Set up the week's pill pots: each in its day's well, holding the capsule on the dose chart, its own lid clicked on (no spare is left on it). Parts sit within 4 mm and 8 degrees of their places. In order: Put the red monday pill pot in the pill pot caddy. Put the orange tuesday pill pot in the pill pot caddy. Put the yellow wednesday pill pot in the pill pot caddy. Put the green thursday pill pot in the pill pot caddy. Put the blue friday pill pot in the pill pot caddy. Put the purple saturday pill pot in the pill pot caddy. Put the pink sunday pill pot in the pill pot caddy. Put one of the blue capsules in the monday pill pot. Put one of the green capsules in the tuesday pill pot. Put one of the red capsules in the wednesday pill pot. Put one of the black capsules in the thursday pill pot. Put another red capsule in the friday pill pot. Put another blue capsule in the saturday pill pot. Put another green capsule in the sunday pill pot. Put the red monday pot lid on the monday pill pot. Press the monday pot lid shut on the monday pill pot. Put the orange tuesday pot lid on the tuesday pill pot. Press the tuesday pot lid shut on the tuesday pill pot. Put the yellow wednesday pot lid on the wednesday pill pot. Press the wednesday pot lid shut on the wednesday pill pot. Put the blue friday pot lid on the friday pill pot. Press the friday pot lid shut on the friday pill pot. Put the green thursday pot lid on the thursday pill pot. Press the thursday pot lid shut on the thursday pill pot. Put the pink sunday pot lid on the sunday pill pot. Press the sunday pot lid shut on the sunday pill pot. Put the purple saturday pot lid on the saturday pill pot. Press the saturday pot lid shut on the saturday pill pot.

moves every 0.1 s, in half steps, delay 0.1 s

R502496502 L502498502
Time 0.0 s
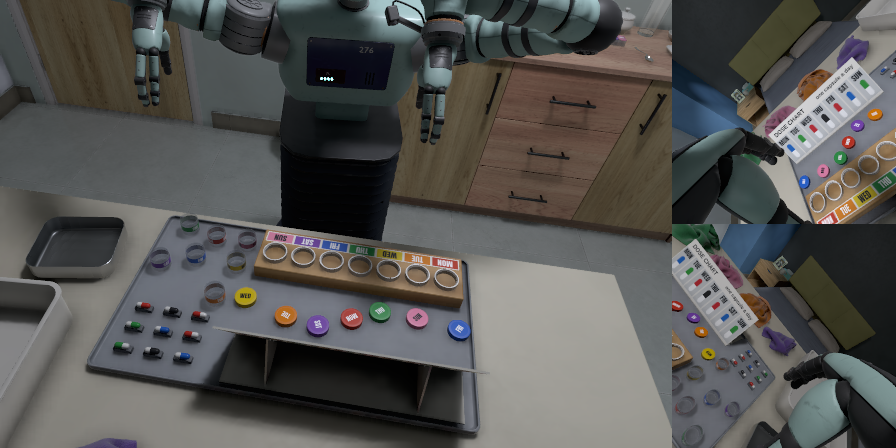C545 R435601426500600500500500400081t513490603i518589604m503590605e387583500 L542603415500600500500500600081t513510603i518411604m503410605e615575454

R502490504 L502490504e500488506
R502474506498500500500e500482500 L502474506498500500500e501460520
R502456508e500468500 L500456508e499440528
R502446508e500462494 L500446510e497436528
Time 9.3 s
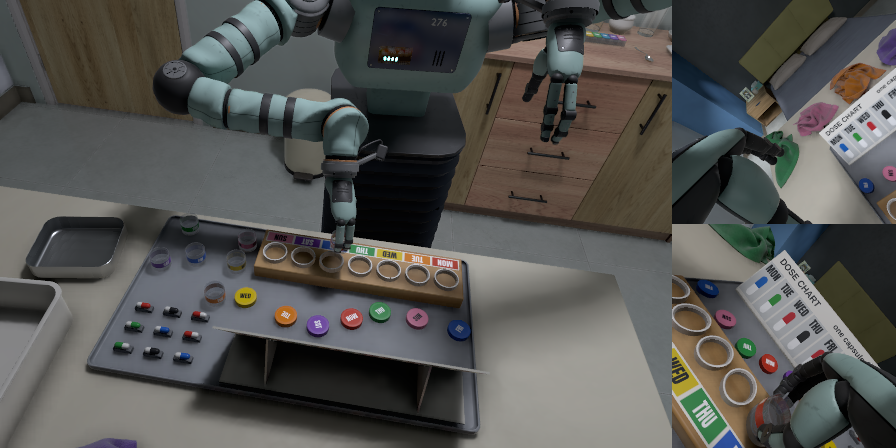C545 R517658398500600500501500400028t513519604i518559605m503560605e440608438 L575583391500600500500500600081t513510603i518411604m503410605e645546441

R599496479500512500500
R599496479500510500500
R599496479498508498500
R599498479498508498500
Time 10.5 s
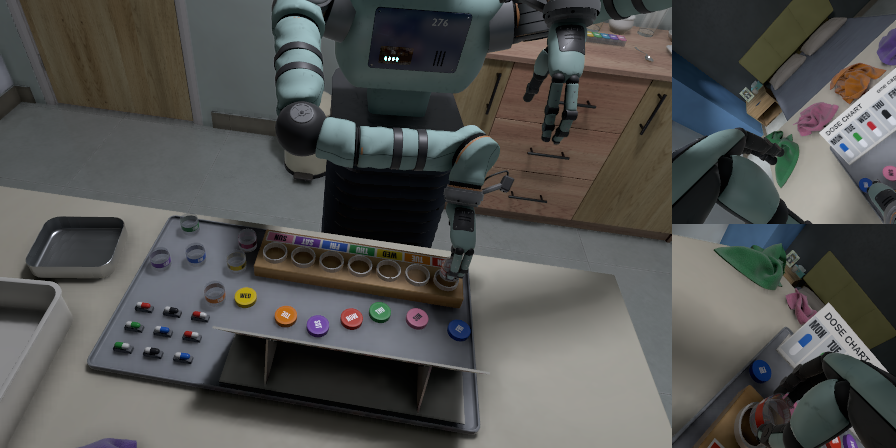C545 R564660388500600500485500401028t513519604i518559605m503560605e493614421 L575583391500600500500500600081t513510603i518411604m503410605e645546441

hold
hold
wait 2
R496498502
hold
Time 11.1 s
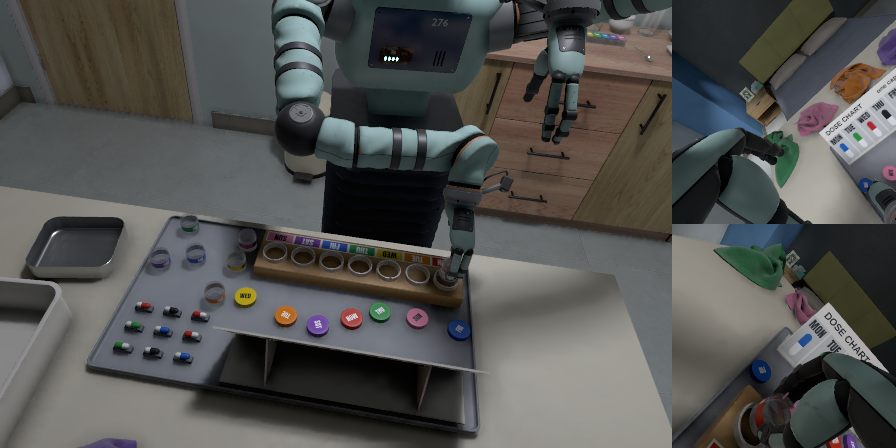C545 R564660388500600500486500401028t513519604i518559605m503560605e493615421 L575583391500600500500500600081t513510603i518411604m503410605e645546441

hold
hold
R500504504e502498500
R500514504e502502502
R500516504
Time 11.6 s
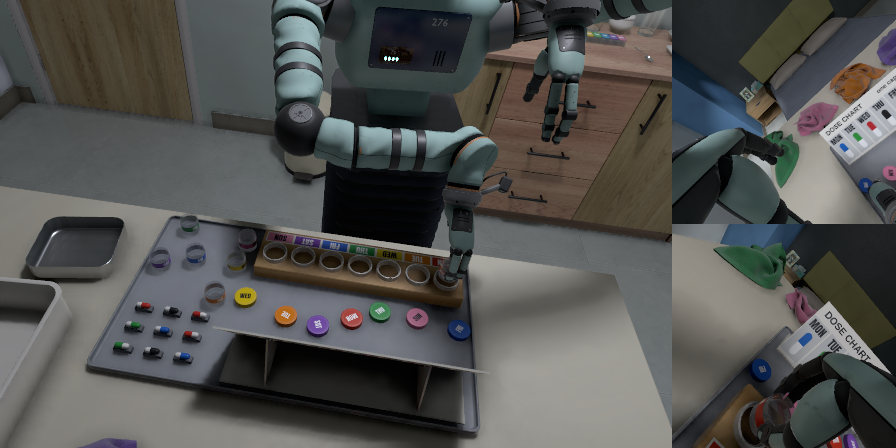C545 R564661388500600500486500401028t513519604i518559605m503560605e493614421 L575583391500600500500500600081t513510603i518411604m503410605e645546441

R498516504t500512498i499493499m501495499
R498512502t500504500i500498500m500498500
R498506500t500499500i500501500m500501500
Rt500499500i500501500m500501500
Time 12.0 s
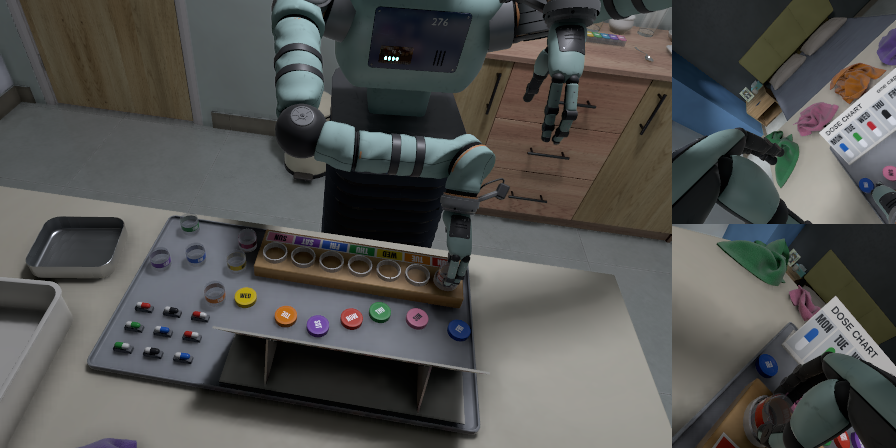C545 R564665388500600500485500401029t513519605i518559605m503561605e493616422 L575583391500600500500500600081t513510603i518411604m503410605e645546441

Rt500499500i500502500m500502500
Rt500498500i500503500m500503500
R498498502t500495500i500505500m500505500
hold
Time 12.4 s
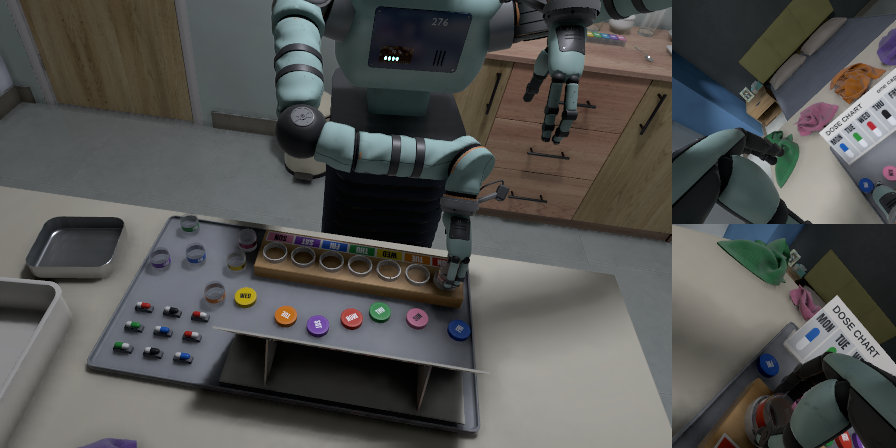C545 R564665388500600500486500401034t513516605i518562605m503564605e493616422 L575583391500600500500500600081t513510603i518411604m503410605e645546441

Rm500502500
R498494504
R498480502i500501500
R496466502t500499500i500502500m500501500
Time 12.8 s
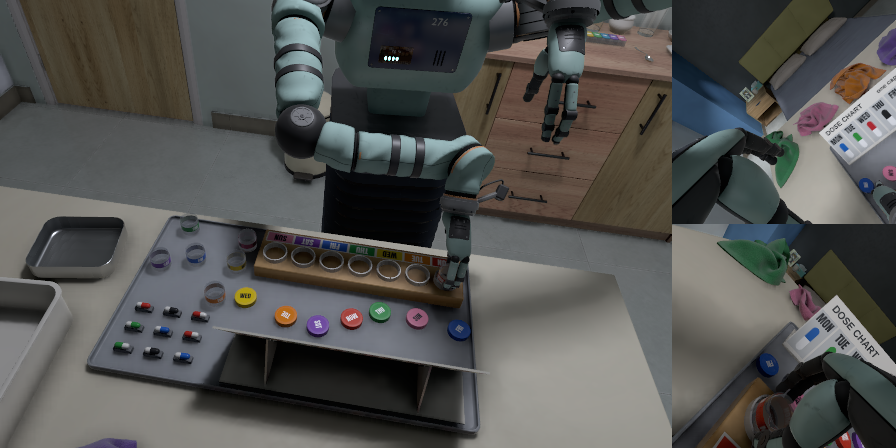C545 R564665388500600500486500401041t513512605i518566605m503567605e493616422 L575583391500600500500500600081t513510603i518411604m503410605e645546441

R472464499t500498500
R444468498
R418478494m500501500
R402490493
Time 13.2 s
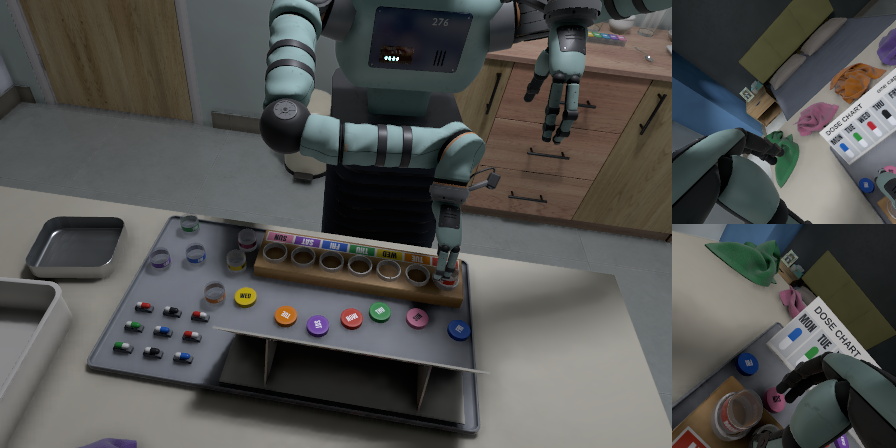C545 R556658387500600499486499401044t513511605i518567605m503567605e487613421 L575583391500600500500500600081t513510603i518411604m503410605e645546441

R396496491
R394500491
R394502491e407488529
R396502493
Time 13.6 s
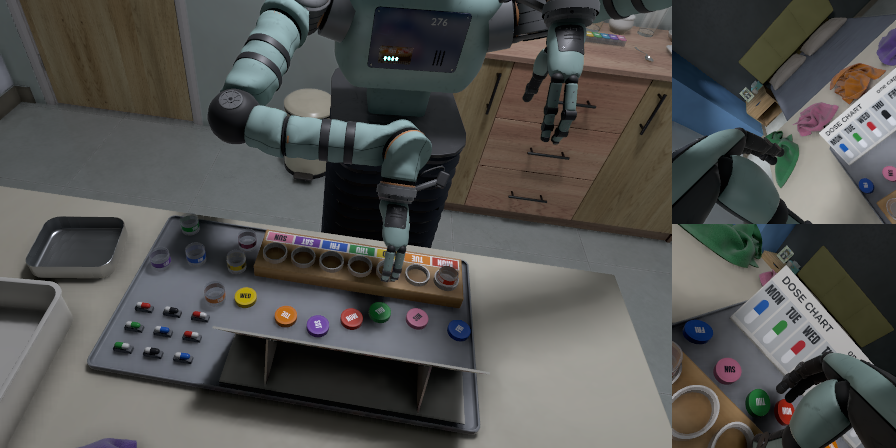C545 R532658385500600499486500401044t513511605i518567605m503568605e465613425 L575583391500600500500500600081t513510603i518411604m503410605e645546441

R398500493
R396500491
R396502491
R396502491
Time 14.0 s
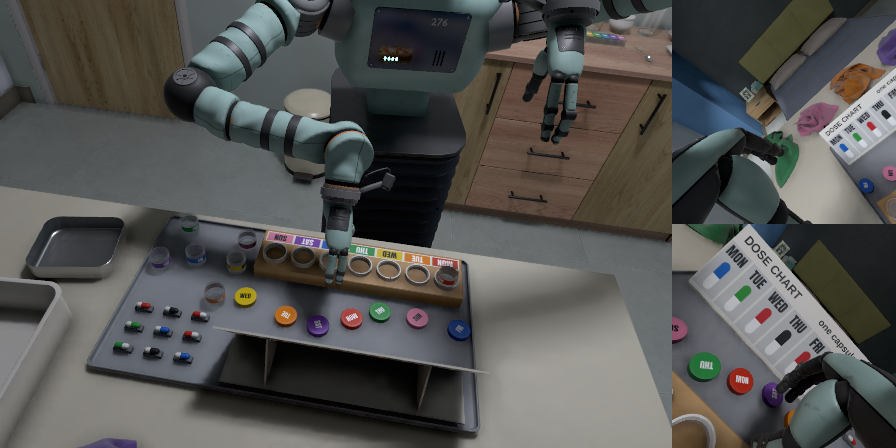C545 R509659382500600500486500401044t513511605i518567605m503568605e445609434 L575583391500600500500500600081t513510603i518411604m503410605e645546441

R396502491
R396502493
R396502493e451466551
R396502491
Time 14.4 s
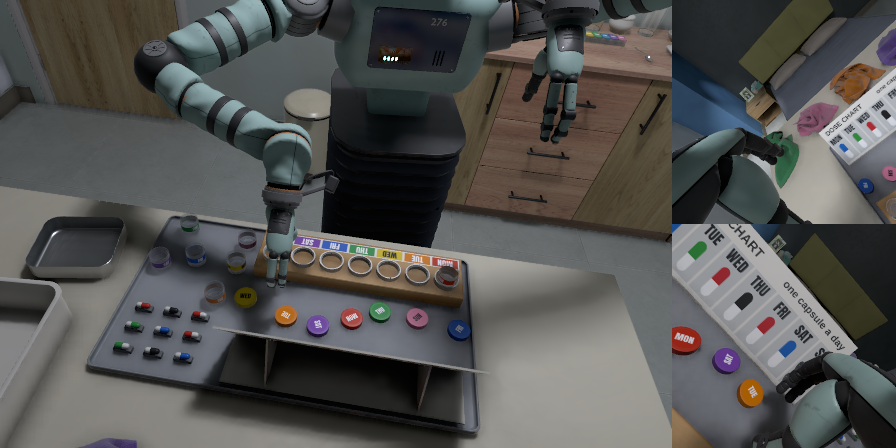C545 R485660380500600500486500401044t513511605i518567605m503568605e431604446 L575583391500600500500500600081t513510603i518411604m503410605e645546441

R398502491
R404506493
R426510494
R454510497
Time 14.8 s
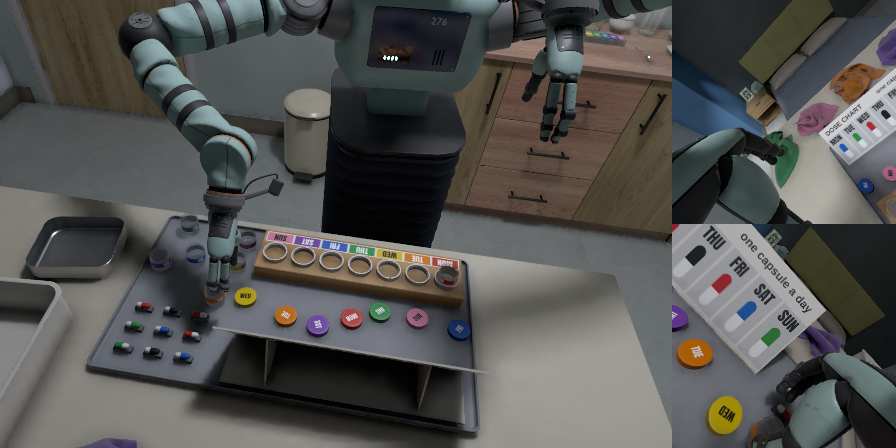C545 R463662378500600500486500401044t513511605i518567605m503568605e422597457 L575583391500600500500500600081t513510603i518411604m503410605e645546441

R478506499
R494500500
hold
hold
hold
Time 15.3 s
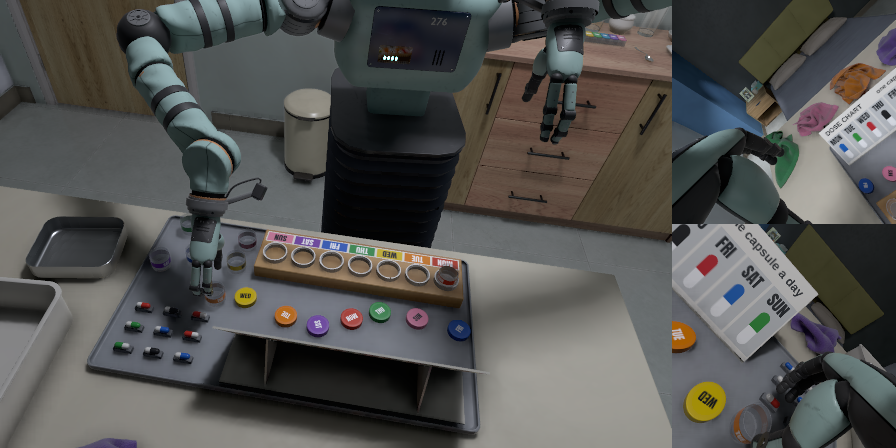C545 R458664377500600500486500401044t513511605i518567605m503568605e421597460 L575583391500600500500500600081t513510603i518411604m503410605e645546441

hold
R504496502
R506496502
hold
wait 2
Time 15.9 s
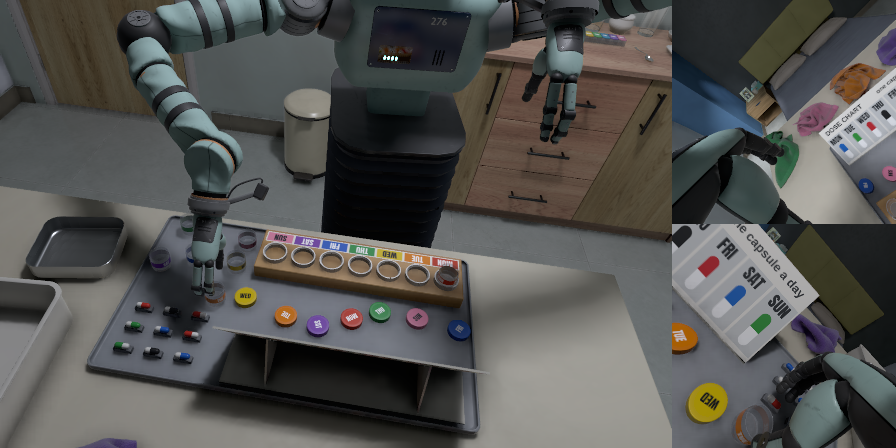C545 R459663377500600500486500401044t513511605i518567605m503568605e421597459 L575583391500600500500500600081t513510603i518411604m503410605e645546441

R502516502
R504534504t500503500i500498500m500497500
R502534504m500499500
R502526502t500508499i500495500m500497500
